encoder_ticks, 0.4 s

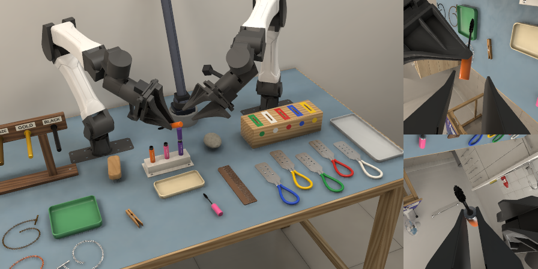R joints 19 -40 136 20 65 4, 304 -136 197, 63 66 -41, -62 74 26, 14. L joints 40 9 92 32 54 48, 310 -77 224, 7 -83 -56, 19 56 -81, 36. Camera 1299 -409 854, -78 28 -56, 37 93 -4
2265,1597,3601,2275,2788,2099,14,2507,2154,3091,2416,2664,2590,36

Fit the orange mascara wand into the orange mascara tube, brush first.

2265,1597,3601,2279,2791,2099,4,2505,2162,3079,2420,2653,2593,36
